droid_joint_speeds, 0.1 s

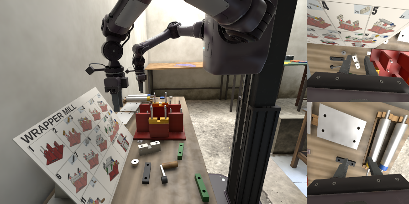R joints 102 57 -125 86 -66 8 99, 501 -389 115, 0 0 -100, 32 -95 0, 52. L joints 114 35 -121 100 -70 16 -27, 499 175 211, 1 0 -100, 0 -100 0, 35. Torso joints 747. Base. Camera 306 763 440, 9 -94 -34, -100 -8 -4

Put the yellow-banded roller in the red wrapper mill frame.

[-0.35, -0.13, 0.07, -0.83, 0.11, 0.27, 0.22, 0.53, 0.01, 0.00, 0.00, 0.00, 0.00, 0.00, 0.00, 0.68, -0.003, 0.000, 0.000, 0.00]
